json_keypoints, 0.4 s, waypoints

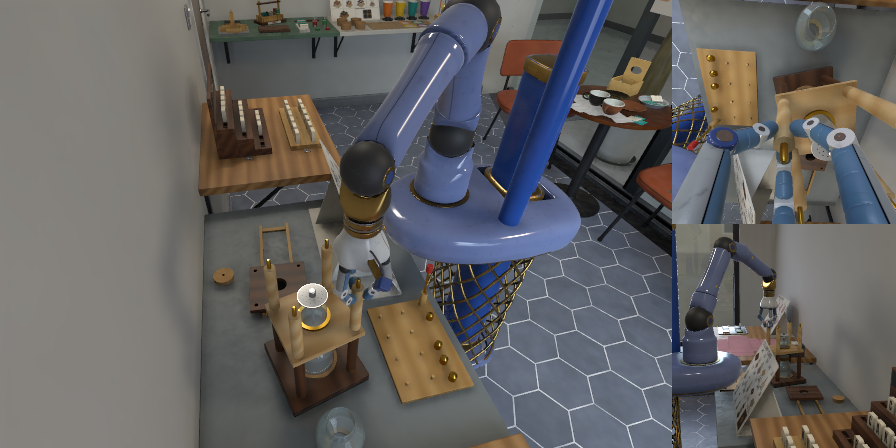R 385 360 289, 0 1 -100, 91 -42 0, 16, tips 0 -16 146, 14 7 146, -14 8 146. Base. Camera 522 784 815, -17 -75 -64, -98 20 2
{"arm": {"points": [385.5, 359.3, 408.7, 369.2, 367.7, 288.8, 401.8, 352.7, 288.7], "thumb": [0.0, -15.6, 145.8], "index": [13.9, 7.4, 146.1], "middle": [-14.2, 8.5, 146.0]}, "base": [0.0, 0.0, 0.000]}

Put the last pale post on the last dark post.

{"arm": {"points": [385.6, 359.7, 398.5, 376.2, 365.0, 278.5, 395.1, 356.4, 278.5], "thumb": [0.0, -1.8, 138.6], "index": [-5.1, -1.6, 135.1], "middle": [3.1, -1.5, 135.7]}}
